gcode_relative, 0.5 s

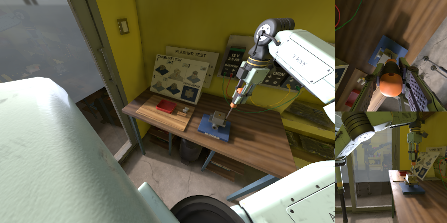R 739 105 1046, 2 -1 -100, -67 -74 0, 31. Base. Camera 215 56 1352, 53 50 -69, 69 -73 0

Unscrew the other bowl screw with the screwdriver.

G91 G1 X-0.2 Y4.9 Z0.1 A-0.2 B0.1 C64.4 S21.7
